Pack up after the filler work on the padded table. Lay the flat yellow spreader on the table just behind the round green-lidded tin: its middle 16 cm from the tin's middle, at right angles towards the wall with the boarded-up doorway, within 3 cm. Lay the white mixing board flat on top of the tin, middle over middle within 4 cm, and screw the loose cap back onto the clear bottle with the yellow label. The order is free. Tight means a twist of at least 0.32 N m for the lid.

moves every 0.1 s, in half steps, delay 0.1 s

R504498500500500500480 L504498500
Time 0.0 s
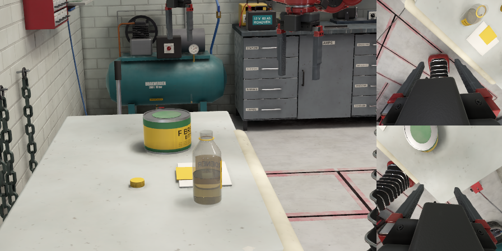C515 R495565759500600500426500567080e533503730 L566567593500600500426500567080e614505595

R500506482498500502500 L484504498499504506500
R495520454498502504500 L453516497494510515500
R489538421496502504500 L425528494491516523500
R482550397495502507500e503532421 L407538494487518528500e468552524
R481558385495504507500e506528413 L407544494486522532500e479576525
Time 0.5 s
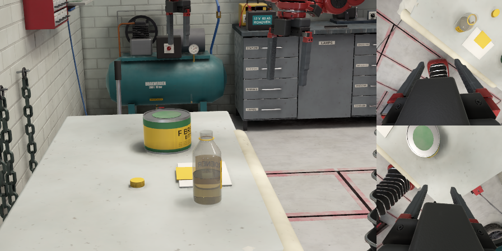C515 R493570750498600498427500568060e533507724 L556570593491600497431497572080e612505596

R480558381495504507500 L415552500486522536500
R486552399495504507500 L440548501486522532500
R493536424 L462534502489516525500
R494524446496502504500e503510472 L476524505492512521500e498610551
R493520455498502504500e502512468 L484522504494508517500e491624565
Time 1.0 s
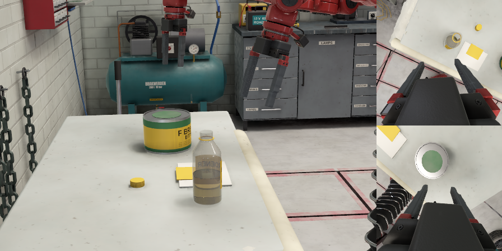C515 R489582728493600495429499570060e536513708 L540580592469595490444490582080e611518601

R493522455496502504500e505518469 L490532499496506515500e488624574
R493522457496504504500e505542475 L495540493495504513500e493598565
R493518458496502504500e507564489 L498536496493506511500e498568555
R495516460e508578503 L494524501491508511500e501546540
R497518458498500502500e509572509 L494522503493508511500e502542536
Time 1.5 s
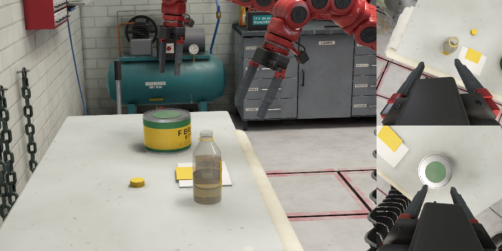C515 R486587718490599492430498572060e537520702 L536586592458590489451488586080e610539613

R497520458496500502500e507558509 L494522503495506513500e504540532
R495520456494500505500e509546507 L492522503493506513500e503536530
R491530439493502507500e510552503 L489534505492510517500e508550539
R486542413491504509500e514564496 L485546506489516525500e512572551
R482552391489506513500e515572492 L485562506487520530500e518596552
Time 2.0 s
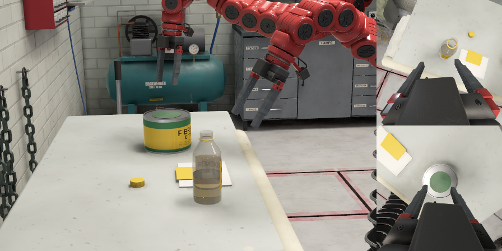C515 R484593706486599490431498572060e540534704 L533593593448585488458487590080e611548622

R478558382488506515500e513578494 L485568506484522532500e525606543
R476558380488508517500e507584495 L485568506484522534500e533604528
R480560377484508516500e507582487 L487568508484522534500e544598519
R478556378482510518500 L487566510484522536500
R476554378482510522500 L487564510484522536500
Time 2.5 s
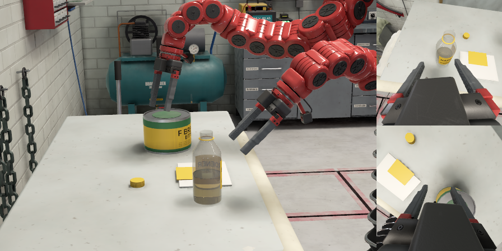C515 R479607680476595483435497576060e543551702 L529609595427568491478490597080e618570630

R474554380483510524500 L487564512486522536500
R476556380481510524500 L487564512486522534500
R472554380481510524500 L489562511487520532500
R473554382481512524500 L491554507489518529500
R474552382481512524500 L496540502494512521500
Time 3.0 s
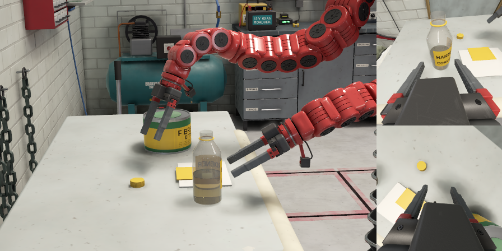C515 R473620653459587473442498581060e547565691 L526624598412547498497498600080e627587628

R474550382481512526500
R478542398485510524500
R483534419488508519500
R488516451493506513500
R495506476
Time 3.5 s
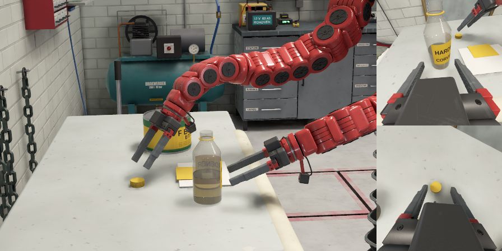C515 R468632630445576466449501586060e551576675 L525628597409541501501500600080e630593624

hold
R502496500
R502498502500500502500
hold
hold
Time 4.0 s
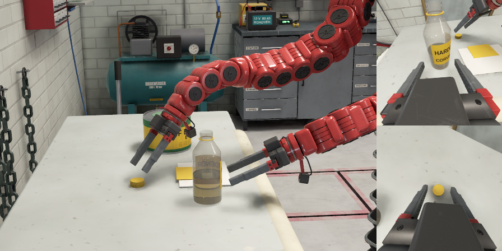C515 R467632628442574466449500586060e552577672 L525628598409541501501500600080e630593624

R504494500 L504496502
R504494502 L506494501
R504494502
R504494502
hold
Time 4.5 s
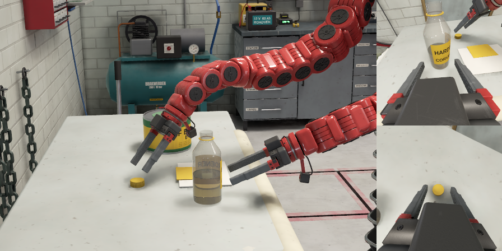C515 R467632628442574466449500586060e552577672 L526627598409541501501500600080e630593625

hold
hold
R496514496
R489532491
R489540489
R493536491
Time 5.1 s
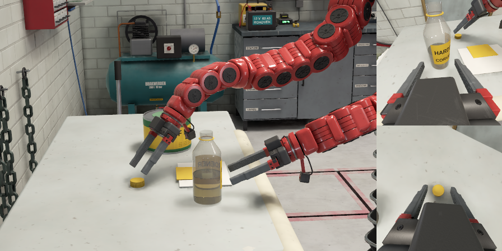C515 R466634628442574466449500586060e552577670 L526627598409541501501500600080e630593625

R498528496
R502520498
R502512502
hold
hold
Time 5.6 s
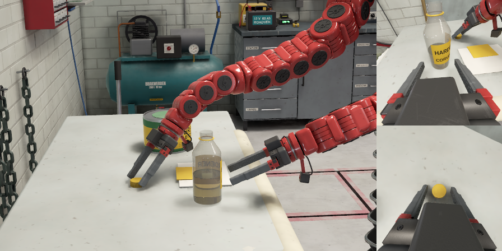C515 R465641626442574466449500586060e550577666 L526627598409541501501500600080e630593625

R504496498500500500460
R504494500500500500460
R504494500500500500460
R502496500500500502460
R504496500500500500490
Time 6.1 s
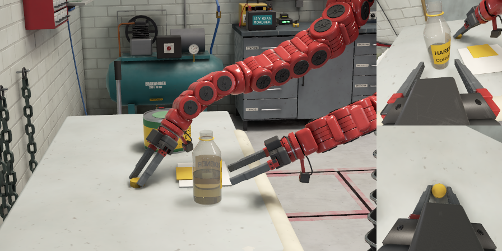C515 R465642626442575466449500586037e550577666 L526627598409541501501500600080e630593625

R504496500500500500490
R502496500500500500490
hold
R502496502
hold
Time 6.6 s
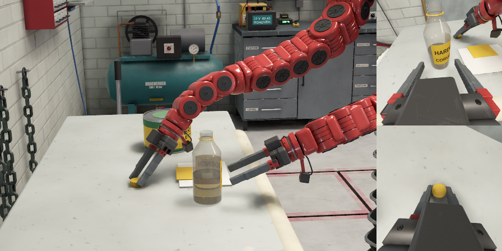C515 R465642626442575466449500586037e550577666 L526627598409541501501500600080e630593625

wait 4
R506464501498500500500
R510430499
R525398493498496502500
R542388483496492504500
R557384473495490507500
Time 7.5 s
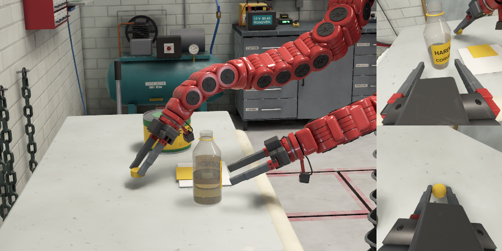C515 R466632626442574466449500586037e552576670 L526628598409541501501500600080e630593625

R563388469493488507500
R567392468493488507500
R570392464493488507500e508466537 L502498500
R574396463493486509500e510466533
R584404460493486509500e511468525
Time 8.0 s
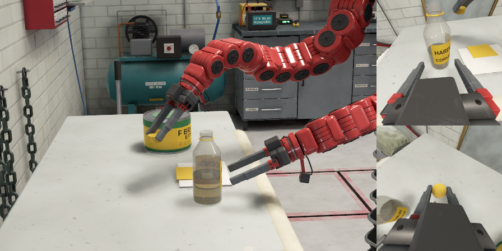C515 R480607619441569458443500582037e556572681 L526627598409541501501500600080e630593625

R592418455491484509500
R601436450489482509500
R609464447489480511500
R612486445489480511500
R599498450489482511500
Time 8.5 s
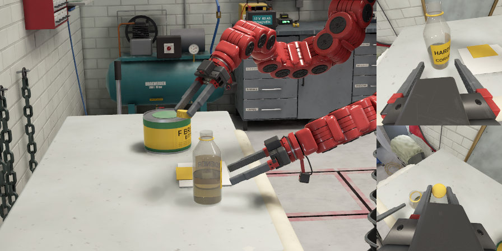C515 R500590609441561447433500574037e560568687 L526628598409541501501500600080e630593625

R580502461491486509500
R548502476494492505500
R523498489
hold
hold
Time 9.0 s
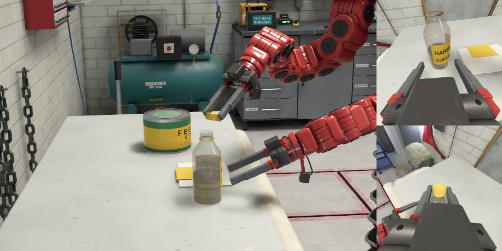C515 R516591601443554438427500568037e567573687 L526628598409541501501500600080e630593625

hold
R496508500
R490520499
R487528495
R489524491
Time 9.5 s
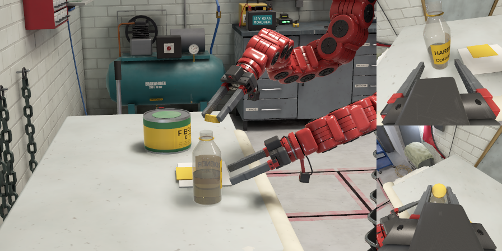C515 R514593601443555438427500568037e567574687 L526627598409541501501500600080e630593625

R491514489
R491506489
R493500491
R495498491
R495498493506500495500e488482483
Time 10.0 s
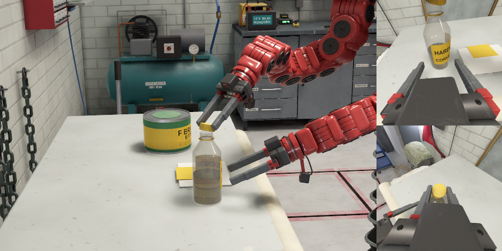C515 R511596598443555438426500568037e567575685 L526628598409541501501500600080e630593625

R497500494511500489500e483476474
R498504498520500482500
R500508498524500479500
R502512498524500479500
R504512498520500484500
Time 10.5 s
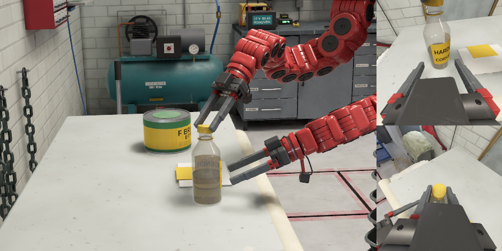C515 R510598597449566444426500568037e563571679 L526628598409541501501500600080e630593625

R504508502
R504502504506500495500
hold
hold
hold
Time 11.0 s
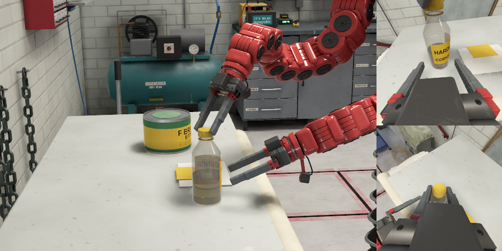C515 R510599597454573450426500567037e561568673 L526627598409541501501500600080e630593625

R502500502502500498520
hold
hold
hold
R504496500502500500500 L500496500
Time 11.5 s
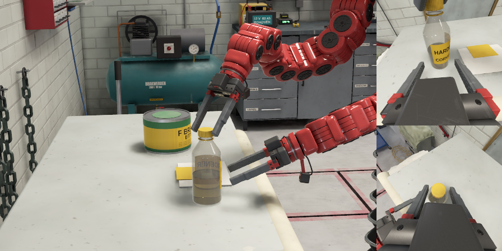C515 R510600597455574450426500567057e561568673 L526628598409541501501500600080e630593625

R504498502513500490500 L482496502
R504498502524502479500 L464496504
R504498502531502472500 L450498506
R504504502535500468500 L448498504
R506502503535500468500 L448498502
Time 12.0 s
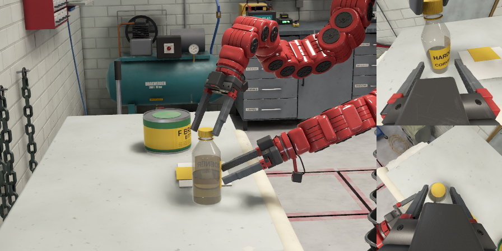C515 R510600597463584460426500568057e559562665 L520627598409541501501500600080e626590620

R506498503535500468500 L452500501
R509498505535502470500 L456502499
R513502505535500470500 L457498497500498500460
R513502505530500476500e492420398 L470492499500498500460
R508500503524498483500e482434430 L486492502500500500460
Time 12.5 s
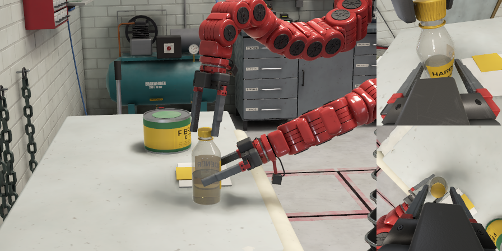C515 R511601598489598485427502568057e557541635 L507628598409540501501500600070e615584611

R503496506519500490500e480440452 L500492502500500500490
R504498502513500488500 L505494506500500500490
R506496503513496488500 L506494503498500500490
R507496505511460495500e470424483
R503492508506418499500
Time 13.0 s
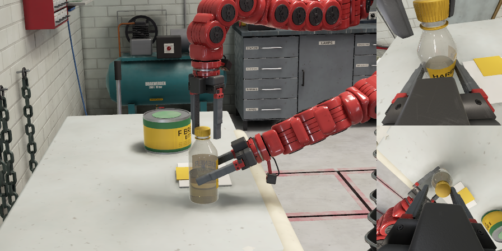C515 R512602597499600497426501567057e553529628 L505628598409540501501500600070e614584611

R505494506500388502500
R504494504498378500500e492484503 L506494501
R504496504500376500500e494502501
R502496502500376500500e494514501
R502496502500376500500e496516500 L504494504
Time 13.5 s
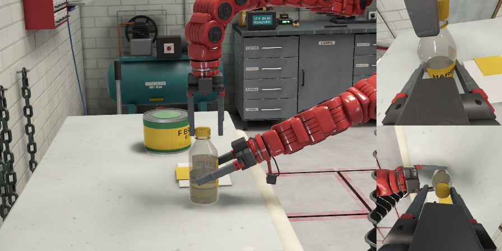C515 R512602598500600500400500494057e550519628 L506628598409541501501500600070e614584611

R504496502498376500500e502520500
R502496502498376500500
R504496502500376500500e498516498
R505498506500376502500e496512502 L506494501
R504498504500380500500
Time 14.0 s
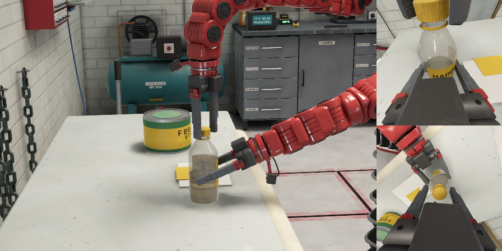C515 R511602598500600500449500414057e550519628 L505628598409541501501500600070e614584611

R502496504500414500500
hold
R504496502498488500500
hold
hold
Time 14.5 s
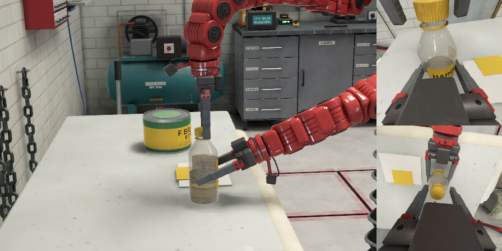C515 R511602598501600500505500400057e549517628 L505628598409541501501500600070e614584611

hold
hold
hold
R507498505 L506490503
R507498505
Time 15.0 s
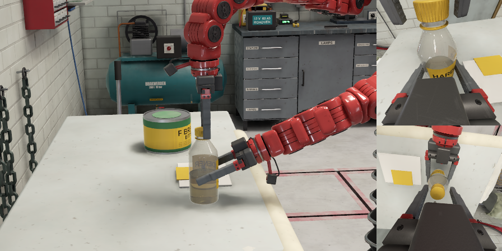C515 R512602598501600499504499400057e549517628 L506628598409541501501500600070e614584611

hold
R502496502500500502500
hold
hold
R492494503 L506496503
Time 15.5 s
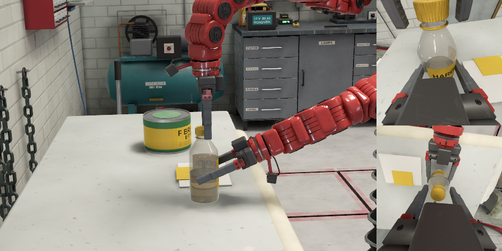C515 R512602598501600500504500400057e549515628 L506627598409541501501500600070e615584611

R486492504500500500460e489552507 L506498503e500502500
R489494505500500500460
R498498504500500500460 L504498502
R506498503500500500460
R506496503500500500460
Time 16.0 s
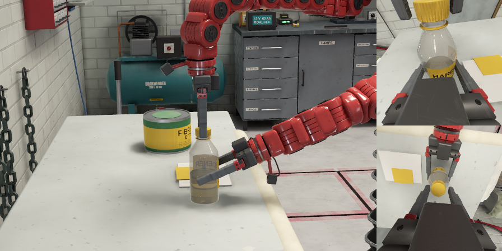C515 R510601598501600500505500400041e548520629 L506628599409541501501500600070e615584611

Re498516502 L504494504500500500500
R506498501498502500500
R506498503498516500500e496492502
R506500503500538500500e494502501
R504500504500574500500e493512505
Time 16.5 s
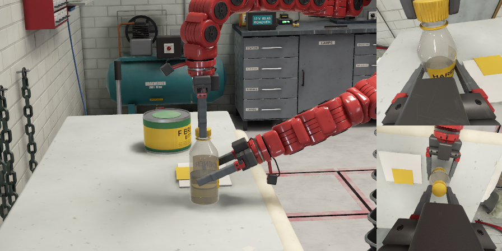C515 R510601598500600500502500400036e547520629 L506628598409540501501500600070e615584611

R504500502500606500500
R504500502498626502500e502516498
R504500502498632502500e506512495 Le498498498
R506500501498632502500e504498498
R504500502500632502500e502516498 L504494504
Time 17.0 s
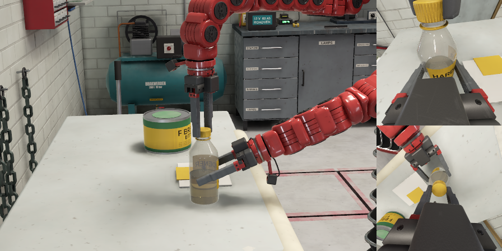C515 R510602599501600500431501428036e547520630 L506628598409541501501499600070e614584611

R502500500500634502500e502516498
R502502502500634502500e500518500
R502500502500634502500e500516498 L504494504
R502502502500634502500e500514498
R502502502500634502500e498512500
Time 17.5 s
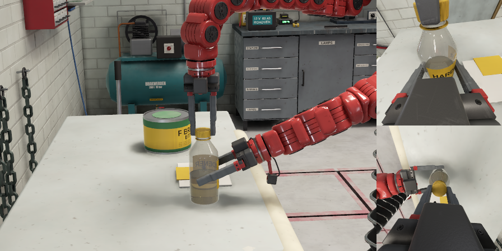C515 R510602599501600500403501523036e547520630 L506628598409541501501499600070e614584611

R502502502500634502500e500516500
R500502502500632502500e496518502
R500502502500632502500e498524502
R500502502500634502500e498524502
R500502504500634502500e498520504
